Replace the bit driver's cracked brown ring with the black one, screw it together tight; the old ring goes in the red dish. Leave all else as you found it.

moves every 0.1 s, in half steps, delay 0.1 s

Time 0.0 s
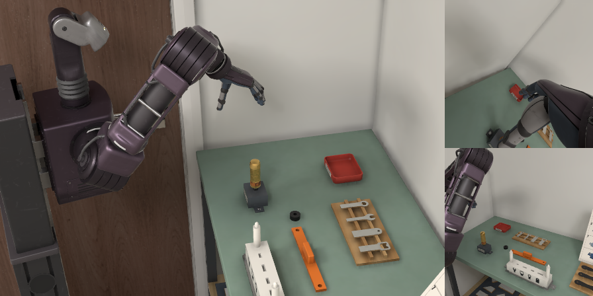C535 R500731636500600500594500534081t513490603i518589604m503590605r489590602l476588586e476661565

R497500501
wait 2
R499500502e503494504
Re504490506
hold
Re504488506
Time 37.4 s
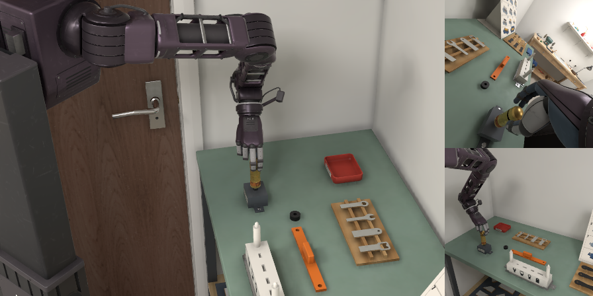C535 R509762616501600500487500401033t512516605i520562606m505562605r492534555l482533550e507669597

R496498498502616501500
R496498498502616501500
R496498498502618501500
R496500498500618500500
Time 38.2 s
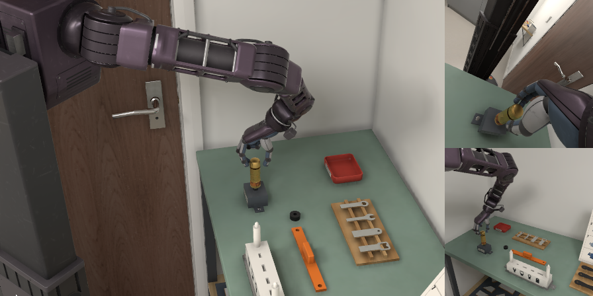C535 R509762616500600500404500530033t512516605i520562606m505562605r492534555l482533550e512672569

R496498500502618501500e499474427
R495498502502616501500
R492498503503616499500
R493496506503618499500e507468508
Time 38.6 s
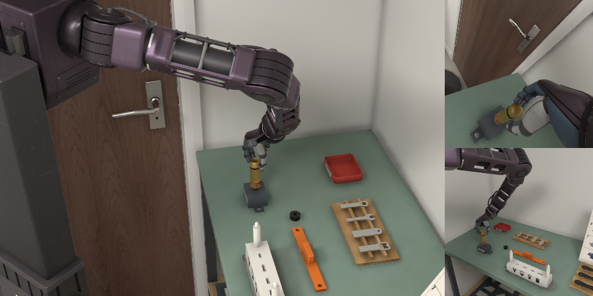C535 R509762616500600499461500592033t512516605i520562606m505562605r492534555l482533550e512667555

R496496503503616499500e500500500
R498500499498616499500e489540482
R499500497497616501500
R500500496497616501500
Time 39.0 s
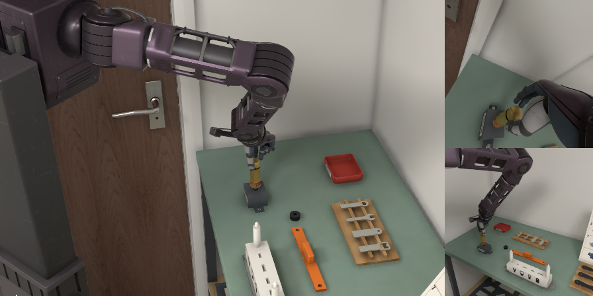C535 R508761617500600501545499589033t512516605i520562606m505562605r492534555l482533550e512667554

R499500502499618497500
R498500504499606497500
R496500503501582498500e493530548
R496500505500562500500e504492572
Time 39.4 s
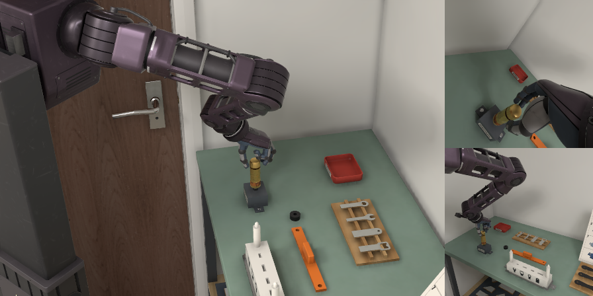C535 R509762616499600500596501526033t512516605i520562606m505562605r492534555l482533550e510677562

R498500504500554500500e510462597
R501498503499560497500t500506500i500494500m500495500e505454602
R501496503498582499500e494464599
R501496503498594499500i500493500m500495500e488474583
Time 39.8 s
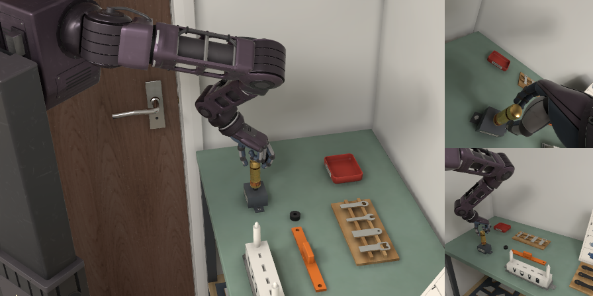C535 R508762616500600500598500481031t513517605i520561606m505561605r492534555l482533550e511672579

R498498504500562500500t501500500i500493500m500495500
R498498504500524500500t501500500i500493500m500495500
Ri500498499m500495500
Rm500495500
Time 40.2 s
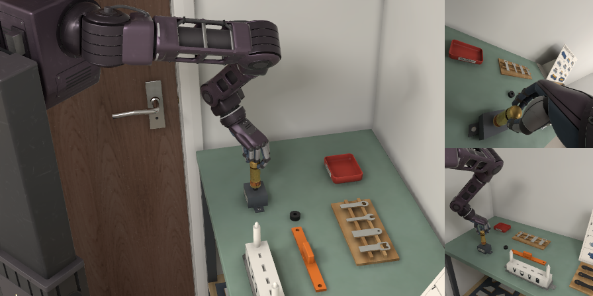C535 R509762616500600500580500440022t512519605i520554606m505554605r492534555l482533550e510669590

R497500501500488500500m500495500
R497500501500446500500t501506499i499495499m500499499e506484492
R497500501500404500500t501512498i499493499m500497498r500500498l501500499e513490458
R496500500502386501500t500515496i499492498m500496497l501500498e516512408
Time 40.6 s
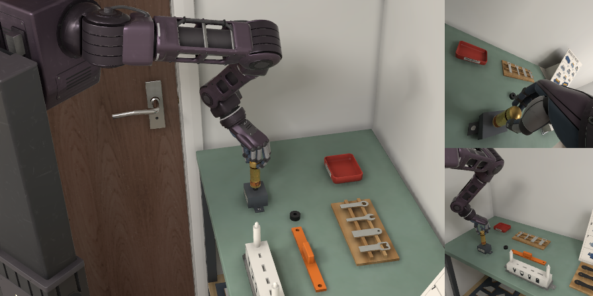C535 R509762616500600500589500454021t513519605i520553605m505551606r492534555l482533550e510668589

R494500499502382501500t500515496i499492498m500494497r500500497e514522372
R496500500502382501500t500515496i498491497m500493497l500500498e504518363
R496498498501382498500t500516496i498490497r500500498l500500498e493510369
R496498498501382498500r500500498e490494389
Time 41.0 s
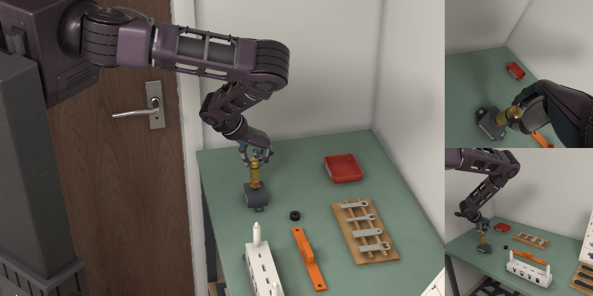C535 R509762617499600500593501536018t513521605i520553606m505552605r492534553l482533548e513671567

R498500499501382498500r500500498l501500498e492482423
R498500499502380501500
R499498497502382501500t499515496r500500498l500500498
R498498499500382500500
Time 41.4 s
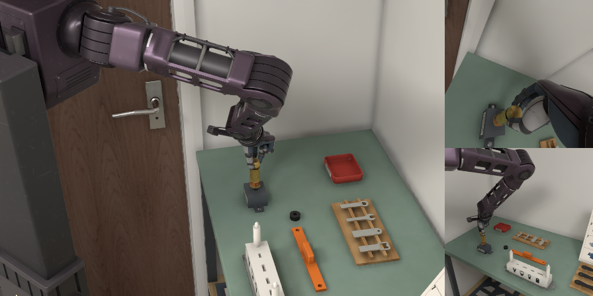C535 R508762617501600500532500595018t513521605i520552606m505552605r492533551l483533546e511668551

R500498500500380500500e513478557
R500498500499382502500r500501498l500501499e506506549
R499498497497382501500e499528544
R500500496498382499500
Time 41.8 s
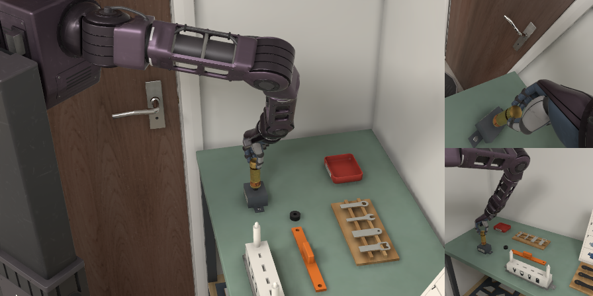C535 R508761617500600501448499585018t512521605i520552606m505552605r492533549l482533544e513664560

R501500498498384499500
R501498498498384499500e491524582
R498498499498384499500t501515496r500501499l500501499
R498500499498384499500
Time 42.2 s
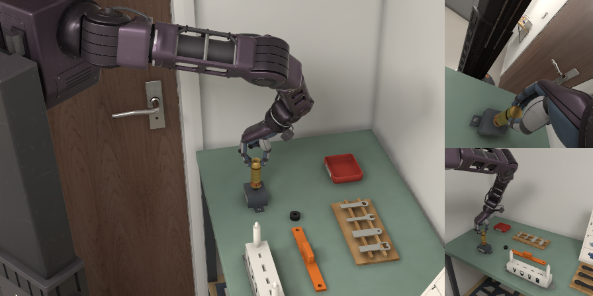C535 R509761616500600501401500515018t512522605i520552606m505552605r492534548l482534544e512670575

R500498500500382500500
R499498502500382500500
R499498502499384497500r499501500
R499498502499384497500
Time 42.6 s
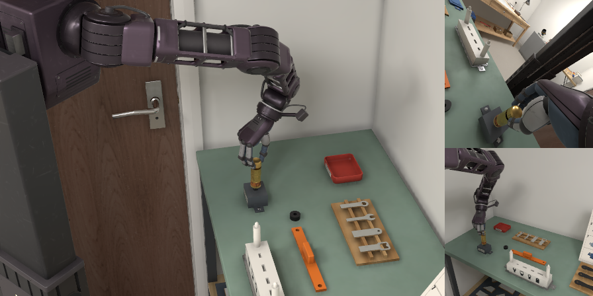C535 R509761616499600500425500433018t512522605i520552606m505552605r492535547l482535543e509671590

R499498502500382500500e490476544
R497500501500384500500
R496498500500384500500
R496498500500382500500
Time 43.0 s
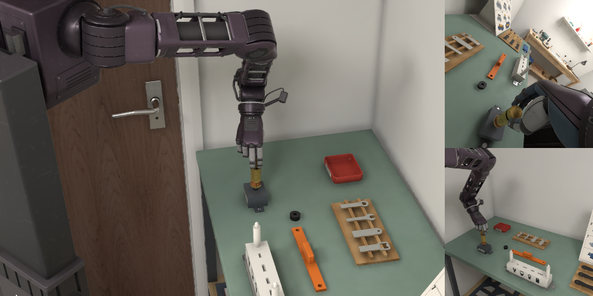C535 R509761616500600500502500400018t511521605i520552606m505552605r491536547l482535543e507666599

R497498501500382500500t503515496
R497498501501384498500e509486486
R496498500501394498500e517504459
R496498500501438498500
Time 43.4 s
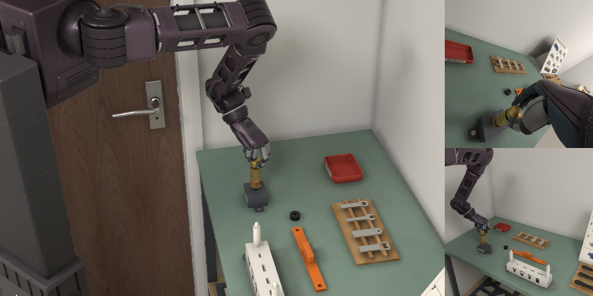C535 R509761616500600500578500438018t512521605i520552606m505552605r491536547l482535543e507662600

R497494501501478498500
R498492504
R498490504
hold
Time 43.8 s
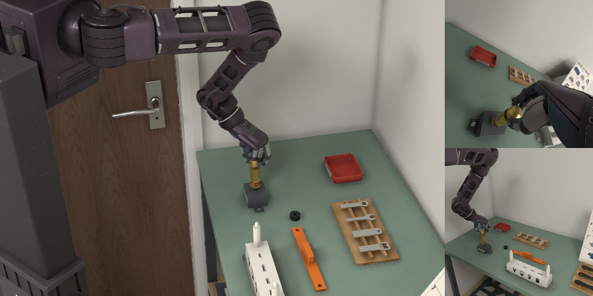C535 R509760616500600500593500462018t512521605i520552606m505552605r491536547l482535543e509662596

hold
hold
hold
R498498499
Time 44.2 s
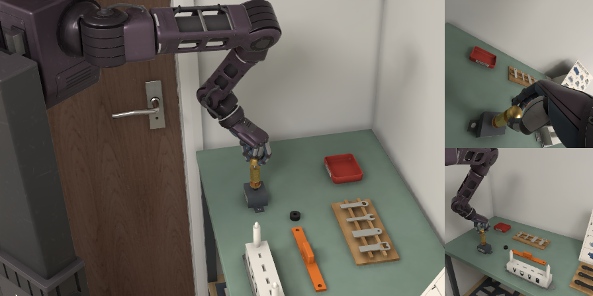C535 R509760616500600500592500462018t512521605i520552606m505552605r491536547l482535543e509661596

R497498496
hold
hold
hold
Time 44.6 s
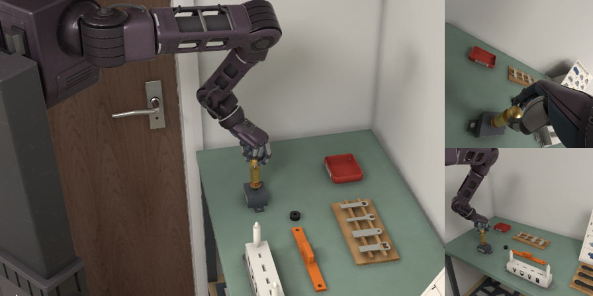C535 R509760616500600500592500462018t512521605i520552606m505552605r491536547l482535543e509661596

R497498501500524500500
R497496501500550500500
R497494501500570500500
R498494499500580500500i498489496
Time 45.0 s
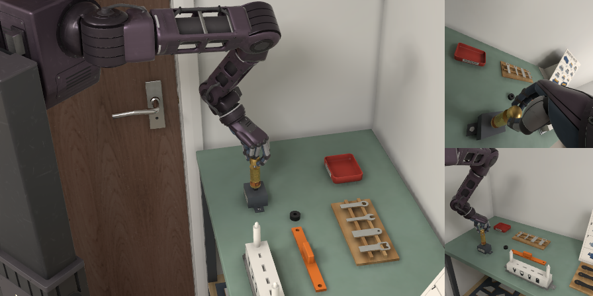C535 R509759616500600500581500441018t512521605i520552606m505552605r491536547l482535543e509662596

R498494499500586500500e497512501
R498494499500586500500e497502507
R496494500500586500500
R497494501500586500500e501508494
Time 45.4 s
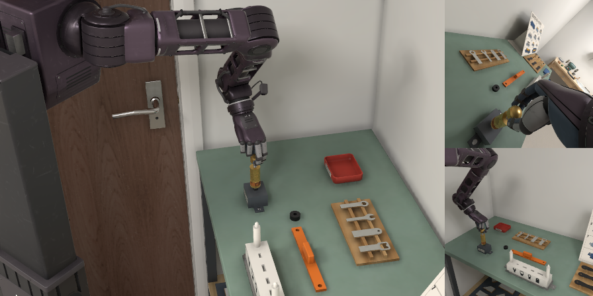C535 R509758616500600500530500404018t512521605i521551606m505552605r491536547l482535543e508664597

R496494498500586500500e501502498
R498494499500586500500
R497494501500586500500
R496494498500584500500
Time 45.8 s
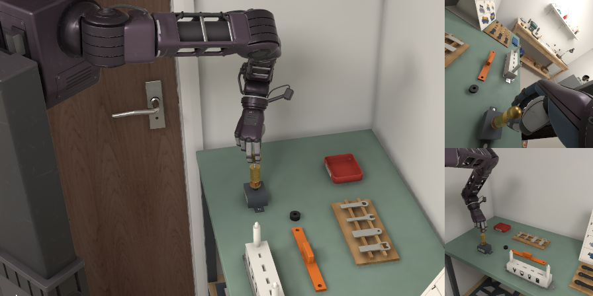C535 R509757616500600500466500406018t512521605i521551606m505552605r491536547l482535543e508666596

R496494498502584501500
R498494499502586501500
R498494499500586500500
R496494500500586500500
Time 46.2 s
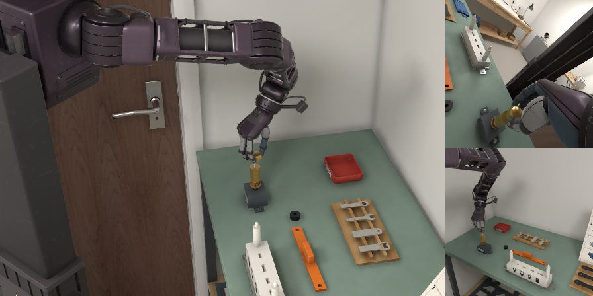C535 R509757616500600500417500445018t512521605i521551606m505552605r491536547l482535543e510668587

R496494500500584500500
R495496496500584500500
R495502487500588500500
R493510477502592501500
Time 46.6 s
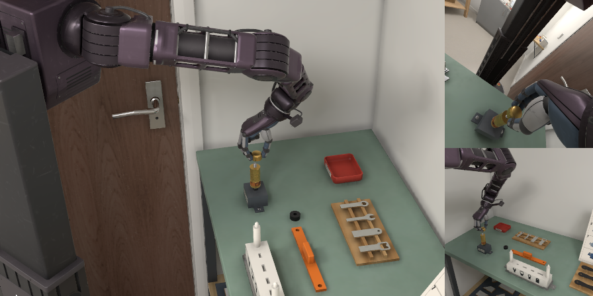C535 R509756616500600500400500505018t512521605i521551605m505552605r491536547l482535543e513668575

R491516467501598498500
R489518462501604498500
R486520460500604500500
R487522461502604501500t503516496
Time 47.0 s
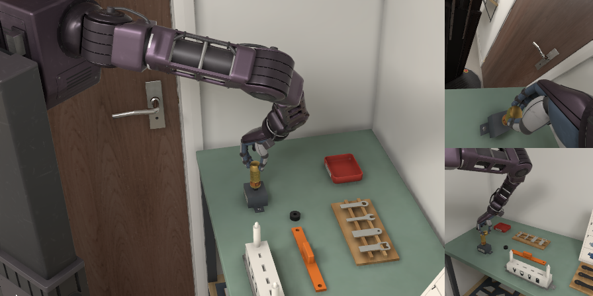C535 R508760609500600500430500571018t512521605i521551605m505552605r491536547l482535543e512667555

R487520461503602499500
R489520462501602498500
R489520462500604500500e481510456
R489522462500602500500
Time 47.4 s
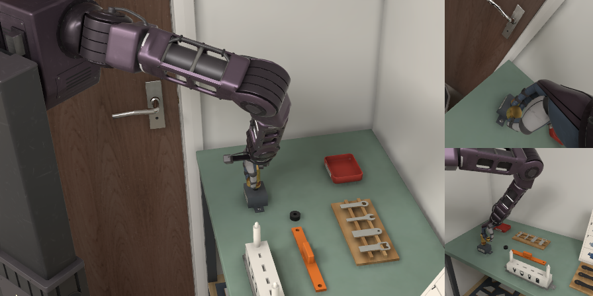C535 R506764601500600501499499600018t513521605i521551606m505551605r491536547l482535543e509666541

R490526460498604499500
R491532463499600497500
R493552472501580498500
R494572484501558498500e494564541
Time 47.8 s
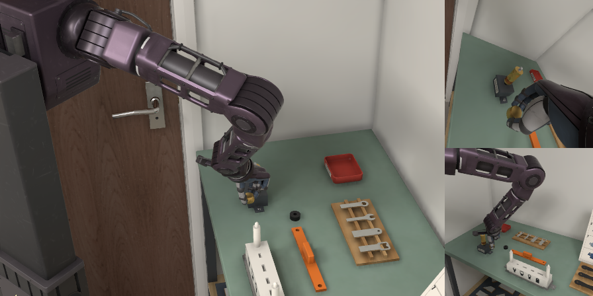C535 R504771592500600500566500575018t513521605i521551606m505551605r491536547l482535543e505672536

R496576494500532500500e492560545
R497566501
R499546502
R497530501
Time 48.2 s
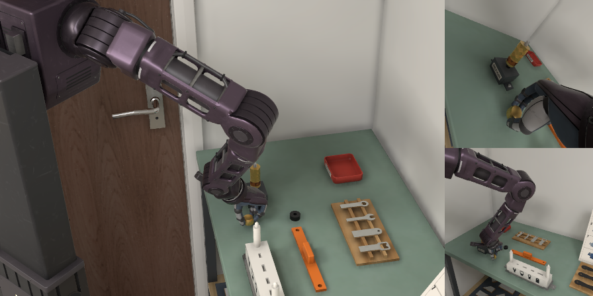C535 R503786590499600500580500560018t513521605i521551606m505551605r491536547l482535543e503684544

R497514501
Rt501512497i498492497m500496498
R499498502t500504499i499497499m500499499
R499498502498498499500t500499500i500501500m500501500
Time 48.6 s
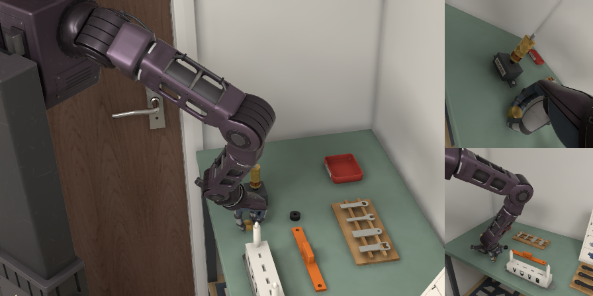C535 R503789590499600500580500560019t513520605i520552605m505552605r491536547l482535543e502687546

Rt500497500i500503500m500503500
R499498502t500495500i500505500m500505500
Rt500495500i500510500m500509500r500500503l500499503
Rt500498500i500507500m500507500r500499503
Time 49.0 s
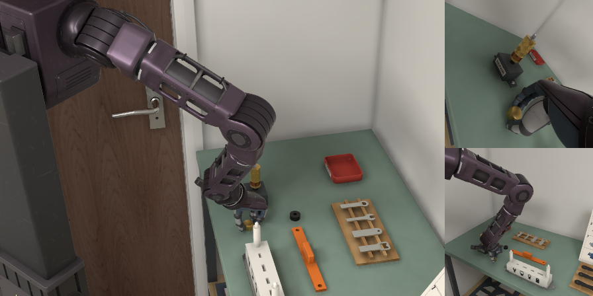C535 R503788590500600500579500561026t513516605i520556605m505555605r491536547l482535543e503687546

Rt500501500r500498506l501498505
Rt500503500r500499503l500500503
Rr500500503
R499498502r500500502l500500501
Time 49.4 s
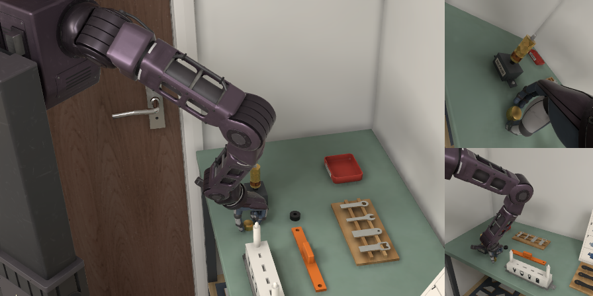C535 R503788590500600500579500561032t513517605i520561606m505561605r491534552l481534548e503687546

Rl500500501
R499500502r500500502
R499500502l501500501
Rr500500501
R499486502t500497500i500503500m500503501
R499464502l500499501
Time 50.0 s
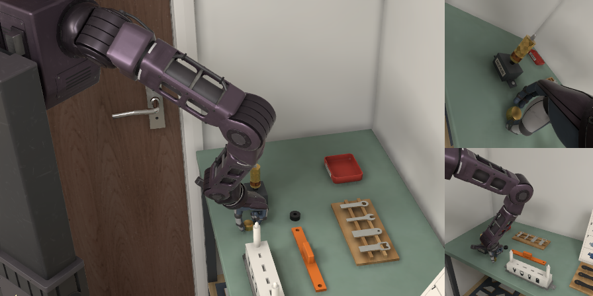C535 R504788590500600500579500561032t513517605i520561606m505561605r491534555l482534549e503687546

R499440502m500503500
R499424502
R500418513e513446473
R503420530e512452484
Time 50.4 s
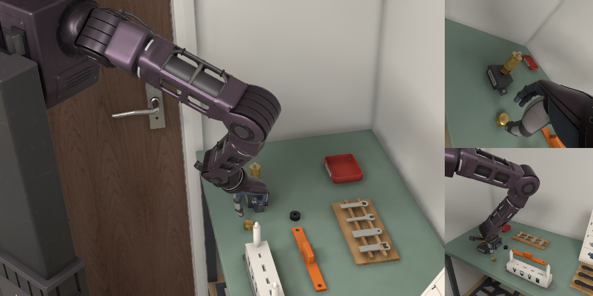C535 R504775591500600500580500561037t513515605i520564606m505565605r491534555l482533550e504680541

R508430550e511468501
R513444572e514482522
R515458586e517494539
R516468589e517502552
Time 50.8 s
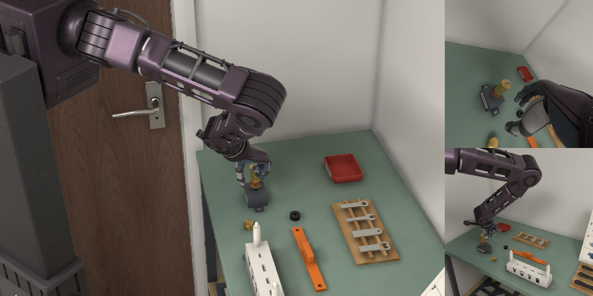C535 R506761603500600500579500561037t513514605i520564606m505565605r491534555l482533550e507672541

R513482572e513504548
R507498545
R502520523t500507500i500494500m500495500
R498542508
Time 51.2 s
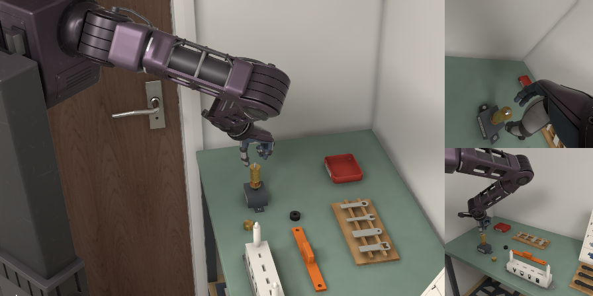C535 R509759616500600499579501561037t513515605i520564606m505565605r491534555l482533550e510673551

R497548501i500494500m500495500
R498540499t500506500i499494500m500495500
R497524501t500505500i500494500m500495500
R497510501t500505500i500494500m500495500
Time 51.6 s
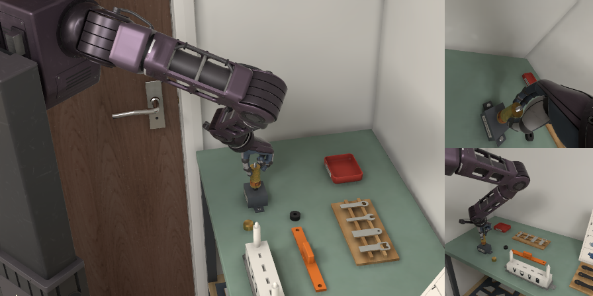C535 R509768616500600499579501561023t513522605i520557606m505558605r491534555l482533550e509679554

Rt500500499i500499499m500495500
Rm500495500
Ri499500499m500497500
Rt501510498i499494499m500499499
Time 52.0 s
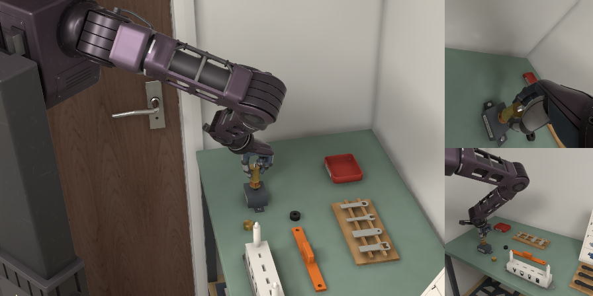C535 R509768616500600500579500561021t512521605i520556605m505553606r491534555l482533550e508679555

Rt501515497i499492499m500498498r500500497l501500498
R497486501t501515497m500497498
R497462501t501512497i499491498m500496498
R499442502r500500498l501500498e510464483
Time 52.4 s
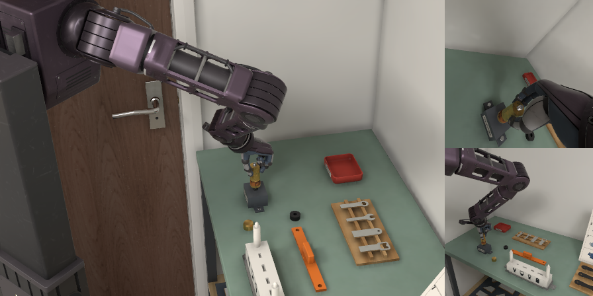C535 R509767616500600500579501561018t512524604i521556606m505554605r491534553l482533548e509679554

R498432499i498490497r500500498e509460480
R494442508t502513496i498490497m500495498r500500498l501500498e506472487
R486468525t502515496i498489497r500500498l500500498e504492511
R476500546t503516495m500495498r500500498e503516541
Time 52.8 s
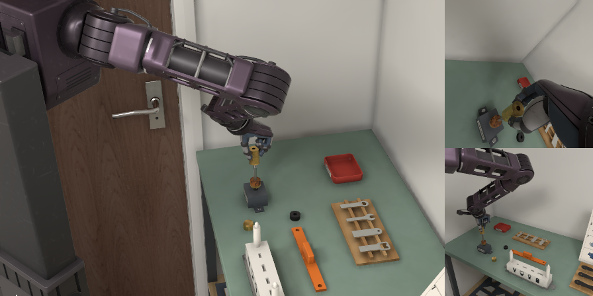C535 R508755617500600500580500561018t512524604i521556606m505553604r492534551l483533546e510672551

R465526565500498500500r500500498l500500498e499534568
R460544576r500501498l500501498e492546583
R458554580501498498500e484552587
R462568566e475556577
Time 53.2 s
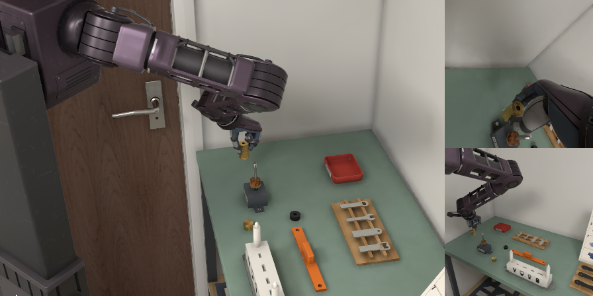C535 R501761631500600500579500562017t512524604i521556606m505553604r492534548l482533544e510678564

R472578546e470556559
R484580525i498488496r500501499l500501499e468552540
R491570509e472540522
R497552501
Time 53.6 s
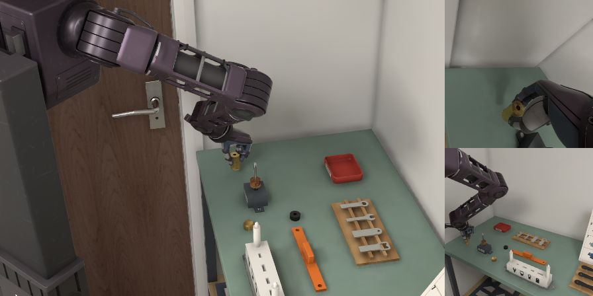C535 R497778640500600500579500562017t512524604i521556606m505553604r492535548l482534543e504690578

R498534499
R498520499
hold
R496500500500498500500t501508498i499494498m500498499
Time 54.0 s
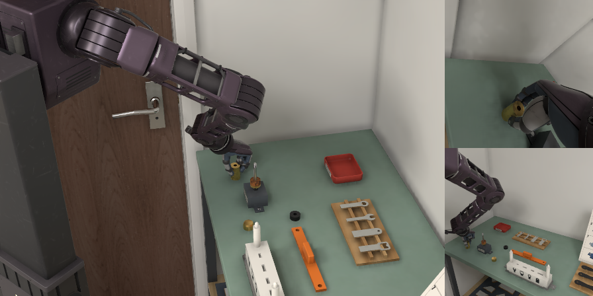C535 R497785640500600500579500562017t512524604i521555606m505553604r492535547l482535542e500695580

Rt500501500i500501500m500501500
R497498501500498500500t500498500i500503500m500503500
Rt500496500i500504500m500504500
Rt501494500i499506500m500507500r500500501l500500501
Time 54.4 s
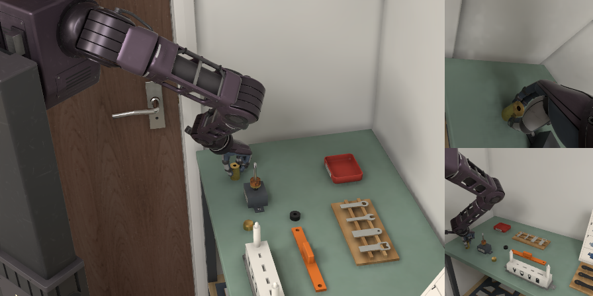C535 R496784640500600500578500563021t512522605i521558606m505555604r492535547l482535542e500695580

Ri499504500r500498503l500498504
Rt501497500m500504501r500499505l500499504
R498488499t500496500i500503500m500505501r500499503
R498466499i500503500r500500502l501499503
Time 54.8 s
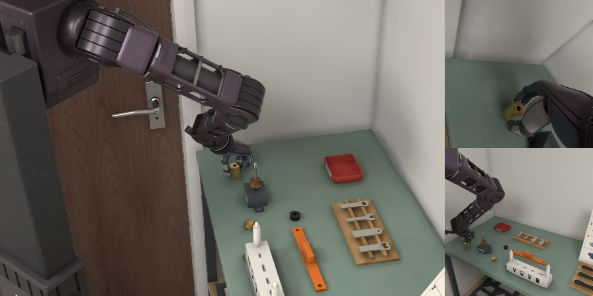C535 R496784640500600500578500563032t513517605i520562606m505561605r492534551l482533546e500695580

R503448493r500500502
R510442478l501499502e530460470
R519440458r500500502e533452454
R531436439500502500500r500500502l500500501e531446433
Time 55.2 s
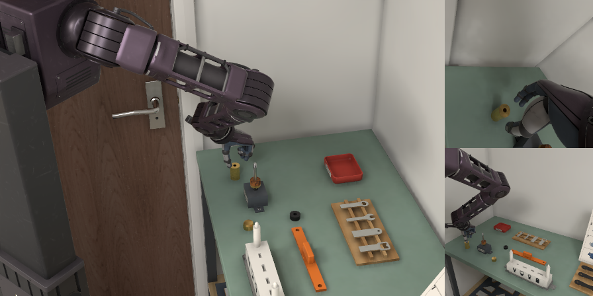C535 R498774637500600500578500563038t512514605i520565606m505564605r492534553l482532549e504690575

R536436428500504500500l500500501
R537442425
R531454433500502500500r500500501
R522472453
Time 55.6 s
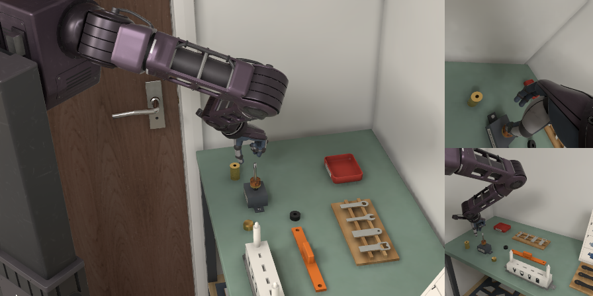C535 R506761621500600500579499561038t512514605i520565606m505565605r492534555l482532550e510678559

R512500475
R505532489
R501556498t500505500i500494500m500495500e495526520
R499566502e493534530
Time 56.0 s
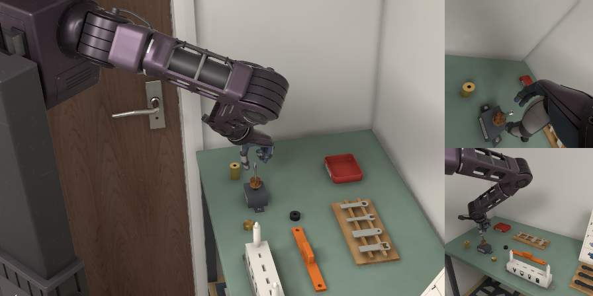C535 R509763616500600500579500561038t512514605i520565606m505564605r492534555l482532550e509676552

R496562503t500505500i500494500m500494500
R497546501500502500500t500505500i500493500m500494500
R498528499t500504500i500493500m500494500
R498512499500500500500t500505500i500493500m500494500
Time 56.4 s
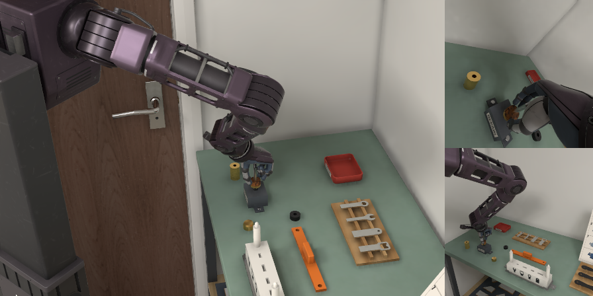C535 R509775616500600500580500560024t512520605i520556606m505557606r492534555l482532550e508682557

Rt501500500i499498500m500494500
R497500501i499499499m500494500
Rt501506498i499494498m500498498
Rt501513497i499491498m500497498r500500498l500501499
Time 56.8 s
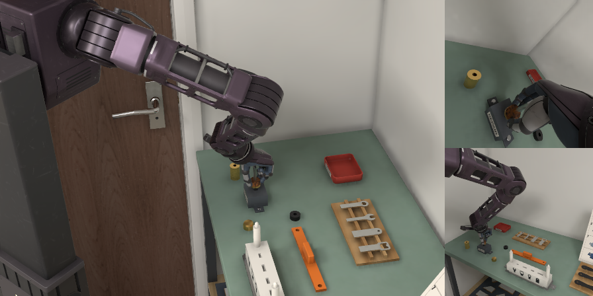C535 R509776616500600500580500561021t513520605i520555606m505552606r492534555l482532550e507683557

Rt501516496i499491498m500496497l501500498
Rt501512497i499492498m500496498r500500497
Rl501500498
Rr500500498l500500498
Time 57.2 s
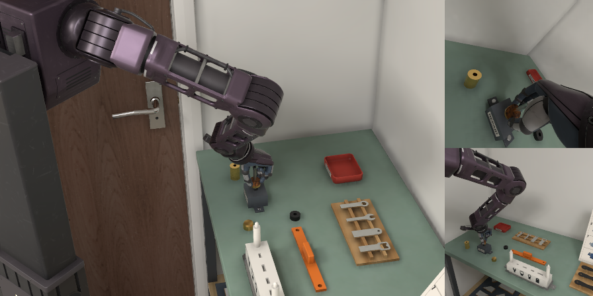C535 R509776616500600500580500561018t512522604i521554606m505552605r492534553l483533548e507684558

Rr500500498l500500498
hold
Rr500500498l500500498
hold
R497496501r500500498l500501498
R497476501
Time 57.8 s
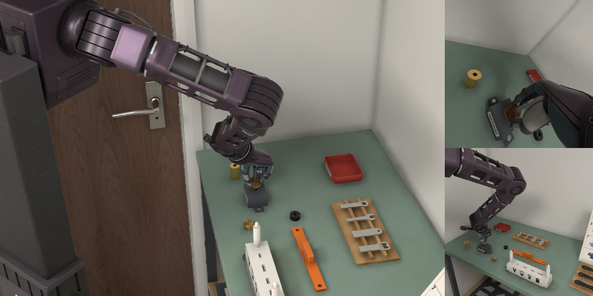C535 R509776616500600500580500561018t512522604i521554606m505552605r492534550l482533545e507684558

R497452501
R497432501m500497499r499501499l500501499
R498422499e512454475
R511432505500502500500
